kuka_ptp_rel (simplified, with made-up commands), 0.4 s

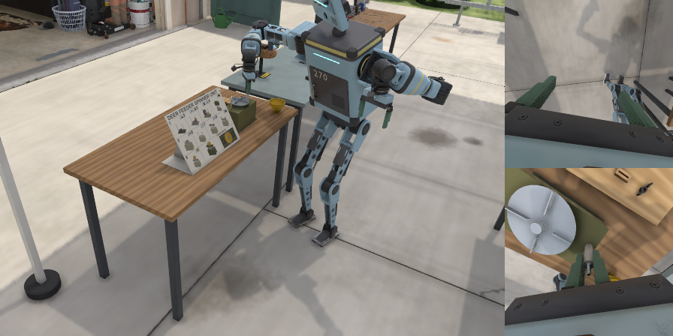R joints 90 90 -84 133 -99 80 68, 309 -395 172, -1 0 -100, -40 -91 0, 15. L joints 138 82 -96 107 -79 111 -154, 379 476 381, 0 0 -100, 0 -100 0, 110. Torso joints 464. Base. Camera 1758 1308 1134, -55 -62 -55, -77 64 5

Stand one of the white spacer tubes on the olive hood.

R: PTP_REL {A1 -0.13, A2 -0.02, A3 -0.09, A4 0.04, A5 -0.28, A6 -0.16, A7 0.09}
R: GRIP(26.9)
